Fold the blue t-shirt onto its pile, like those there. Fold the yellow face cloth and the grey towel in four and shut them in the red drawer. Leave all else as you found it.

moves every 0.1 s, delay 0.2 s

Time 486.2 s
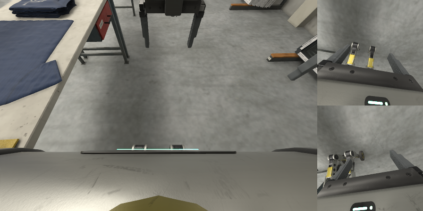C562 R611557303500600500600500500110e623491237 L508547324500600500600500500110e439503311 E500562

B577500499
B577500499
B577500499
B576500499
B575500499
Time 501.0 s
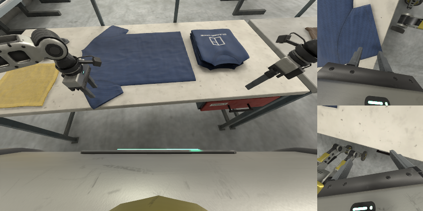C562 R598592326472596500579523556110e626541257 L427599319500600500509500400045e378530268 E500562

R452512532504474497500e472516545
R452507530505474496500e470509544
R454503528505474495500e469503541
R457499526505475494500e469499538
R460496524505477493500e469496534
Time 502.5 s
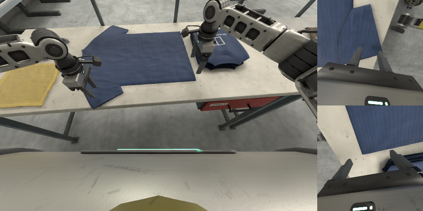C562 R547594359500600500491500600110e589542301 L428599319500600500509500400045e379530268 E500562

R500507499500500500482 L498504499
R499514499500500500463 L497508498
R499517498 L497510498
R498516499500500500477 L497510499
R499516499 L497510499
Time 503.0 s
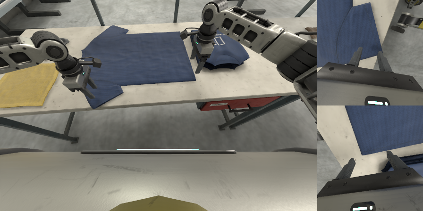C562 R547597358500600500491500600073e589544300 L427601319500600500509500400045e378531267 E500562

R499515499500500500497 L497510499
R499513499 L498510499
R499513499500500500497 L498509499
R499512500 L498509499
R499512500500500500496 L498510500
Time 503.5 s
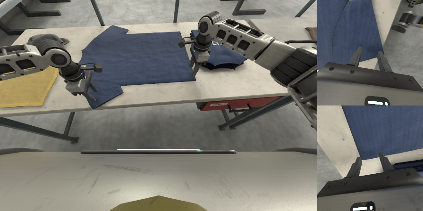C562 R546605358500600500491500600048e588547300 L425606318500600500509500400045e378532267 E500562

R499511500 L498510500501500500500
R500510499 L499509500
R500506500 L500505499
R500502500 L500502500
hold
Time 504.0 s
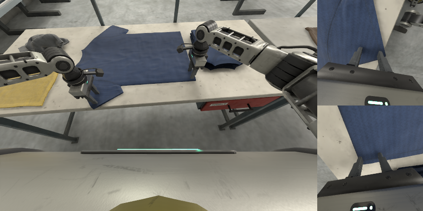C562 R546611358500600500491500600044e587550299 L424611318500600500509500400045e378534267 E500562

L500500500
hold
R500501500 L500501500
R500502500 L500502500
hold
R500501500 L500501500
R500502500 L500501500
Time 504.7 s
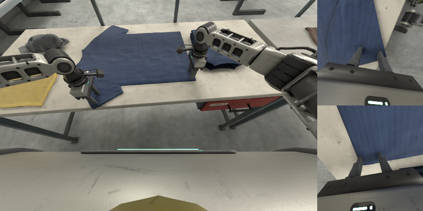C562 R546612358500600500491500600044e587550299 L425612318500600501509501400045e378534267 E500562

L500502500
hold
R500501500 L500501500
R500502500 L500501500
R500502500500500500496 L500502500500500500496
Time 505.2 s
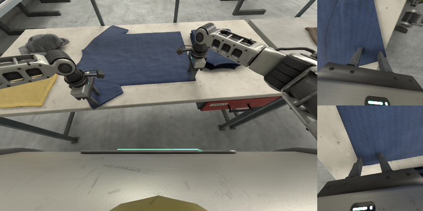C562 R546612358500600500491500600044e587550299 L425612318500600501509501400045e379534267 E500562

hold
R500502500 L500501500
R500503500 L500502500
R500503500
R500504500
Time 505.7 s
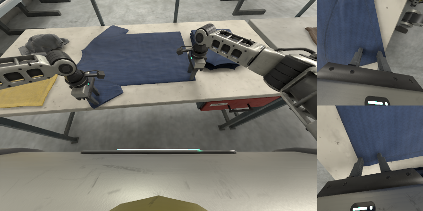C562 R546613358500600500491500600040e587550299 L425613318500600501509501400041e379534267 E500562

L500502500
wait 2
L500503500
hold
L500502500500501501497
R500503500 L500502500500500501496
L500502500500500500500
R500503499500500500495 L500503500500500500497
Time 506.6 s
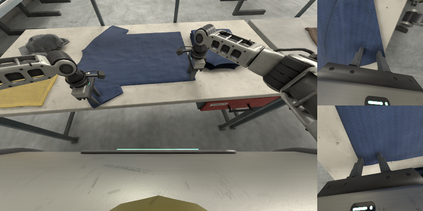C562 R546613358500600500491500600040e587551299 L425613318500600501509501400037e379535268 E500562

hold
L500502499
R500504500
R500504500499500500496 L500502500500500500497
hold
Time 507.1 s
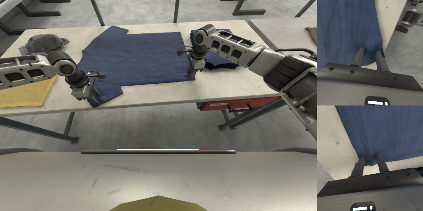C562 R546613358500600501491499600036e587551299 L425613318500600501509501400034e379534268 E500562

L500503500
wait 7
R501505499
hold
hold
hold
R500504500500500500497
R500504500500500500509
R501505499499500500497 L500503500499500500496
hold
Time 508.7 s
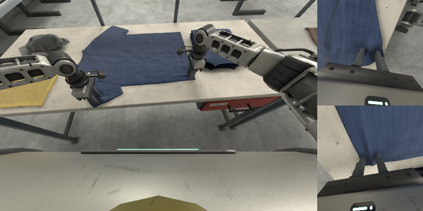C562 R545613358500600501491499600030e587551299 L425613318500600501509501400032e379535268 E500562

R501504499 L500503500500500500500
L500503500500500500497
hold
hold
R501504499500501500496 L500502500500500500497
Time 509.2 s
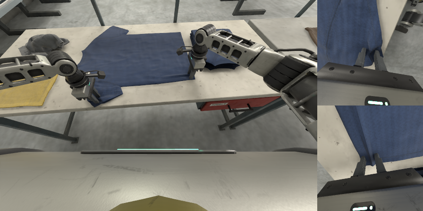C562 R546613358500600500491499600026e587551299 L425613318500600500509500400025e379535268 E500562

hold
L500503500
hold
R500504500499500499496 L499503500500500500496
hold
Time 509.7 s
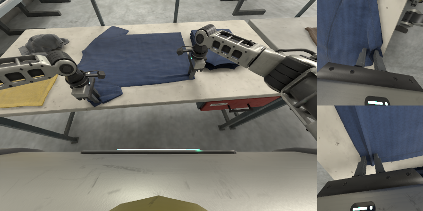C562 R546613358499600501492499600022e587551299 L425613318500600501509501400022e379535268 E500562

R500504500499500500497 L500503499500500500497
L500503499499500500491
R501503499500500500497 L500503500499500500497
hold
R500504500499500500496 L499503500500500500497
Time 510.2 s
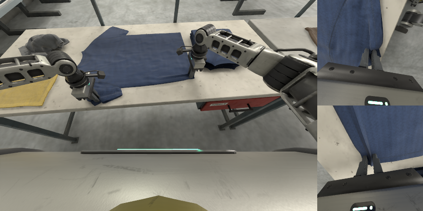C562 R546613358500600501492499600014e587551299 L425613318500600500509500400011e379535268 E500562

L499502499500500500497
hold
L500503500
R501503499 L500503500500500501497
R501503499500500500497
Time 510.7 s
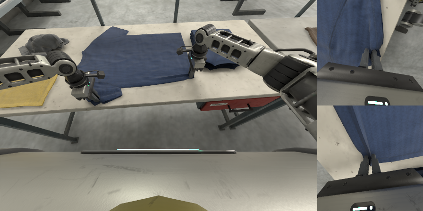C562 R546613358500600500492500600010e587551299 L425613318500600501509501400010e379535268 E500562

R500503500500500500509
L500503499499500500505
R500504500
hold
L499503500500500500497
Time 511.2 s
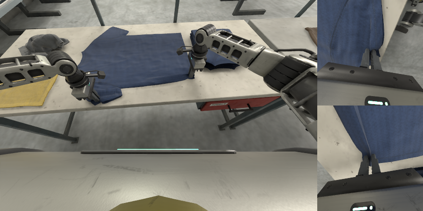C562 R546613358499600500492500600009e587551299 L425613318500600501509501400010e379535268 E500562

hold
R500503500 L500504500500500500505
hold
L500503499
L499503499499500500497
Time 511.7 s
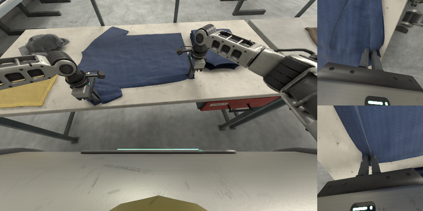C562 R546613358499600500492500600009e587551299 L425613318500600501509501400010e379535268 E500562

R500504500
hold
R500503500 L500503500500500500505
hold
hold
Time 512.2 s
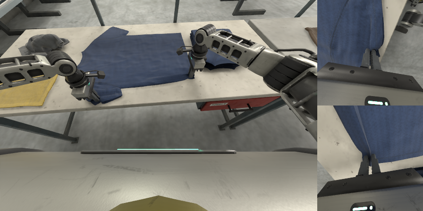C562 R546613358500600500492500600009e587551299 L425613318500600501509501400009e379535268 E500562

L500503499499500500497
hold
R500504500
L499503500500501500505
hold
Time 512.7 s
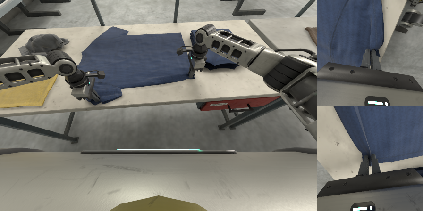C562 R546613358500600500492500600009e587551299 L425613318500600500509500400005e379535268 E500562

R500503500
L500503499500500501497
hold
hold
L499503500499500500505
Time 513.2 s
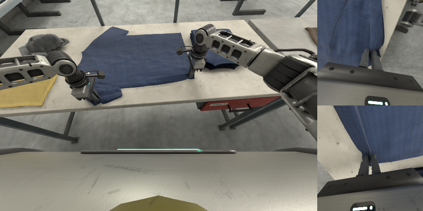C562 R546613358500600500492500600009e587551299 L425613318500600501508501400005e379535267 E500562

R500504500
hold
hold
R500503500
hold
hold
hold
hold
R500504500
hold
hold
R500503500
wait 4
R500504500
hold
hold
R500503500500500500497 L500504500500500500497
hold
L500503499
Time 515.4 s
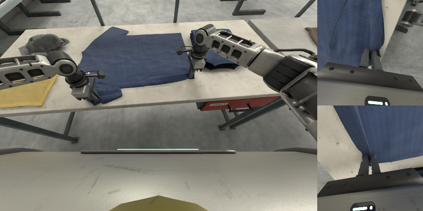C562 R546613358499600500492500600009e587551299 L425613318500600501508501400009e379535268 E500562

R500504500
hold
hold
R501504500499500500490
hold
hold
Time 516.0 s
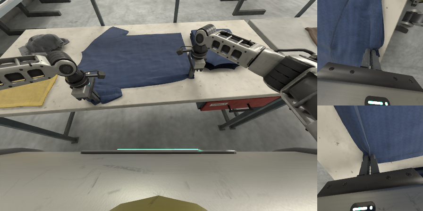C562 R546613358499600500492500600004e587551299 L425613318500600501508501400005e379535267 E500562

R500503499500500499500
hold
R501504500
hold
hold
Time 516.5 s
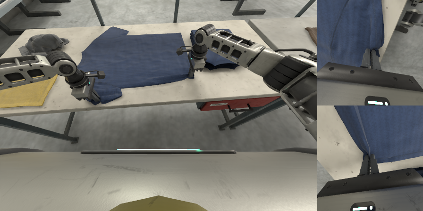C562 R546613358500600500491500600004e587551299 L425613318500600501508501400005e379535268 E500562

hold
R501503500
hold
hold
hold
hold
hold
hold
hold
hold
hold
R501504500
hold
R501503500
hold
hold
hold
hold
hold
hold
hold
hold
hold
hold
hold
hold
hold
R501504500
hold
R501503500
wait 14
R501500499 L499500499
R501497498 L499496498
R501494497 L500493498
R500493497 L500491497
R500493496 L500491497
R500494495 L499491496
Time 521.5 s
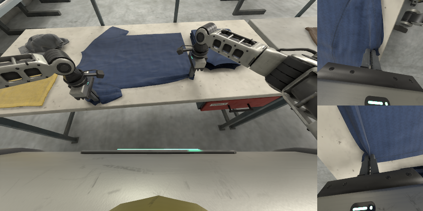C562 R546611357500600500491500600004e588550299 L424610317500600501508501400005e378534266 E500562

R501495493 L499491495499500500500
R500496491 L500491493498500500500
R500497488 L500491491497500500500
R500497486 L499491489497500500500
R500497484 L499491487497500500500
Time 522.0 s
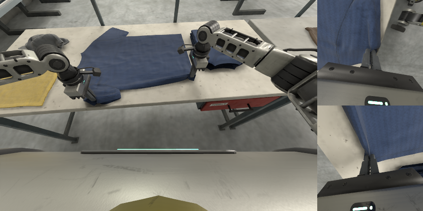C562 R546608352500600500491500600004e592550297 L424606314500600498508498400004e377532264 E500562

R499497483 L499490485497500500500
R500497482 L500490484497500500500
R500497481 L500491484497500500500
R500498480 L499492484497500500500
R499498481 L499492484497500500500
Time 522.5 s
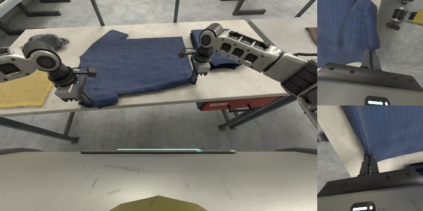C562 R546607343500600500491500600004e597550293 L424600306500600493508493401004e375530259 E500562

R499498482 L499492484497499500500
R500498483 L500493485497500499500
R500499483 L500493486497500499500
R500498484 L499494487497500500500
R499498485 L499494487497500500500
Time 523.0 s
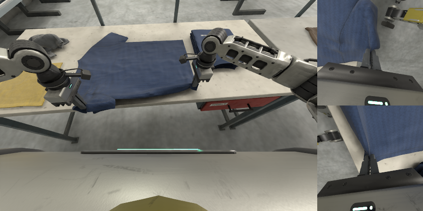C562 R546606333500600500491500600004e602551289 L424596298501599488509488401004e373529254 E500562

R499498486 L499494487497500500500
R499499486 L500494487497500500500
R500499485 L500494487498500500500
R500499485 L499495487498500500500
R500499486 L499495487497500500500
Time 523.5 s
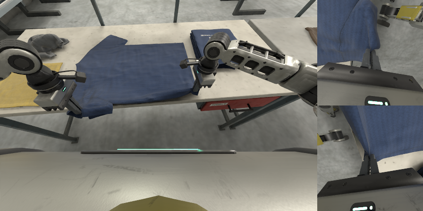C562 R545605326500600500491500600004e605551286 L423593291501599484509483402004e372528250 E500562

R499499486 L500495487497500499500
R500499486 L500495488497500499500
R500499486e506496496 L499495487497500500500
R499499486 L499496487497500500500
R499499487 L499497488497500500500
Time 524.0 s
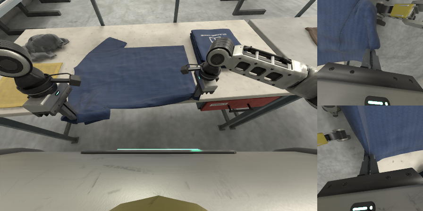C562 R545604318500600500491500600004e608550283 L423590284502598479509479403004e372527246 E500562

R500500488 L500497489497500500500
R500500492 L500498492
hold
hold
hold
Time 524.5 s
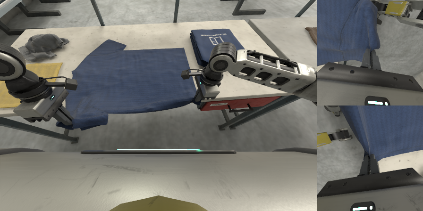C562 R545604313500600500491500600004e610550282 L423589280502597475509475404004e371526243 E500562

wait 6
R501500497 L500500495497500499500
R501500494499500500500 L501500489495500499500
R501500494498500500500 L501501488494500499500
R501500495498500500500 L501501491494500499500
R501500496498500500500 L500500494494500500500
